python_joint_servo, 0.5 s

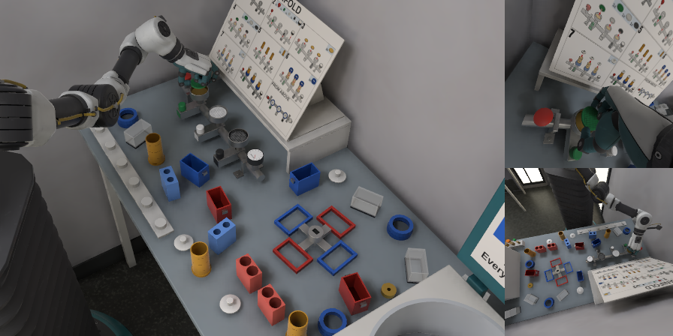R joints 47 13 39 -27 -76 77, 588 -461 103, 0 0 -100, 16 -99 0, 26, tips 16 19 106, 16 76 107, 6 45 65, -10 42 58, -21 41 52. Torso joints 424. Base. Camera -709 -597 1186, 67 -1 -74, -1 -100 0
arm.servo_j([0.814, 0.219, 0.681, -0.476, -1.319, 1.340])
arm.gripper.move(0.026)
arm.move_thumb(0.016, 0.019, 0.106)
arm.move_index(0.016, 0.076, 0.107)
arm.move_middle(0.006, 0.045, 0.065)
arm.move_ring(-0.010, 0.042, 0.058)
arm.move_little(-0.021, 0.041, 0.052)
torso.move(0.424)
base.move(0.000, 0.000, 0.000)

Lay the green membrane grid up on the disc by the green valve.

arm.servo_j([0.787, 0.221, 0.726, -0.468, -1.327, 1.340])
arm.gripper.move(0.011)
arm.move_thumb(0.016, 0.022, 0.106)
arm.move_index(0.017, 0.072, 0.107)
arm.move_ring(-0.010, 0.042, 0.057)
